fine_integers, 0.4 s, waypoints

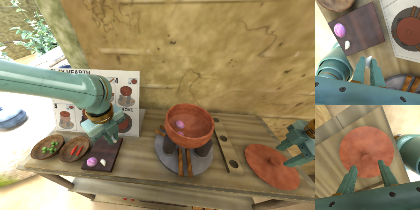R 399 -414 903, 1 1 -100, -96 27 -1, 48. L 401 186 923, 0 1 -100, 82 -58 -1, 13. Base. Head 5 41. Camera 193 7 1281, 75 6 -66, 8 -100 0
39851,-41364,90299,-18979,24899,-25,4773,40051,18553,92299,-27795,-14372,-62,1278,0,0,0,817,7204

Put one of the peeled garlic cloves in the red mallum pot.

39835,-41363,90307,-18974,24891,-14,4773,41189,5867,99769,-28773,-12470,-35,789,-5,1,0,818,7209
